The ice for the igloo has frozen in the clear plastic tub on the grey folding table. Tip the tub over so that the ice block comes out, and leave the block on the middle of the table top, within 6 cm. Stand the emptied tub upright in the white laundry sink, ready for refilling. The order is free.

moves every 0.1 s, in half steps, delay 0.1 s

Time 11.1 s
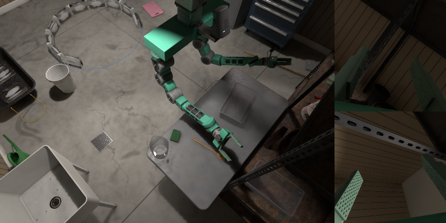C562 R590758325550464421546433559096e505808449 L710762485582460458445470422068e579815553

R616558586464450553500e502514494 L460522456537544467500e501480504
R621584601462444559500e505512491 L456552450545552469504e521488501
R615610618463438561500e505504491 L451586453551556476500e528488499
R600632629465434562500e508500488 L450616463555558482504e536490500
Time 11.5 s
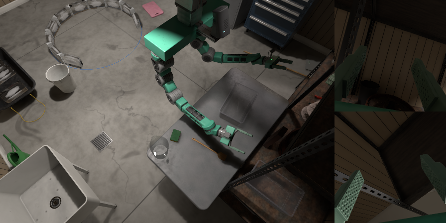C562 R613771344584473454538469587094e506810447 L702767476554461425420505440075e582811554

R578648634466432560500e511494487 L446644479559556489500e540492500
R557664639466428560497 L446664498564558493504e547490500
R527668639468426559500 L445676523566558498500
R502676637470424559500 L445686546569558503503
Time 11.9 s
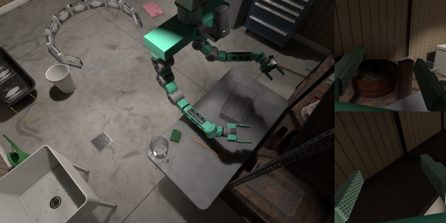C562 R627802371600507501499501600094e508809445 L692796473517495402406528482083e590809554

R470676632473422558500 L443690571572556507500
R444668620475420557496 L442684592573554509503
R424648600477424551500 L444664603571550510500
R414626580479428546500 L448642605565546508500
